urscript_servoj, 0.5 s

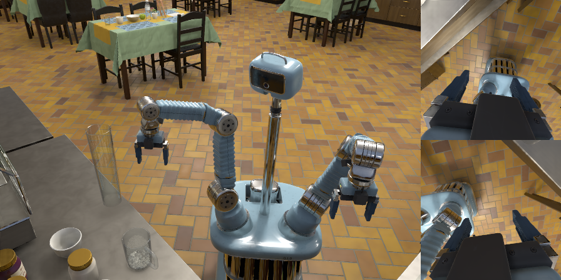R joints 63 -27 6 84 -8 104 -61, 154 -474 72, 2 -1 -100, 0 -100 1, 94. L joints -30 13 -7 59 -19 115 16, 425 202 102, 0 0 -100, 0 -100 0, 94. Torso joints 246. Camera 1234 -152 843, -85 -8 -52, -9 100 0
servoj([1.0999, -0.4629, 0.1050, 1.4605, -0.1343, 1.8226, -1.0607]) # right
rq_move(0) # right
servoj([-0.5166, 0.2231, -0.1155, 1.0309, -0.3276, 2.0099, 0.2798]) # left
rq_move(0) # left
set_torso([0.246])

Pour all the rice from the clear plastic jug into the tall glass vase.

servoj([1.0142, -0.5691, 0.1135, 1.5779, -0.0096, 1.5363, -1.0229]) # right
servoj([-0.5166, 0.2235, -0.1155, 1.0296, -0.3277, 2.0107, 0.2797]) # left
